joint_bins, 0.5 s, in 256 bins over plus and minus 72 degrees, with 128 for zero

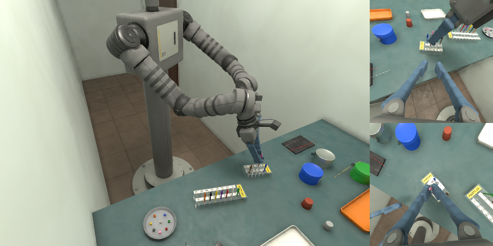R joints 38 -11 19 89 124 125 115, 669 -267 74, 40 4 -91, 7 -100 -2, 2. L joints 55 11 -69 82 -142 53 -12, 614 -174 75, 38 -68 -63, -88 -48 0, 22. Camera 690 -880 644, -39 70 -59, 87 49 0

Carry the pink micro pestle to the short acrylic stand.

127 130 126 128 131 128 131 0 128 128 128 128 128 128 128 45
